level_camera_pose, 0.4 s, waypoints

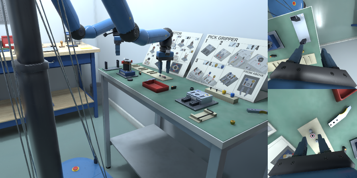R 190 336 1201, 0 100 0, -98 0 -21, 38. L -117 273 1464, 0 100 0, -13 0 99, 62. Base. Camera 380, 0 36 93, 100 -1 0
R548584550500600500402500479038 L471568616500600500487500599062 B500500500

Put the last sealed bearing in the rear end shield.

R547590550500600500402500479012
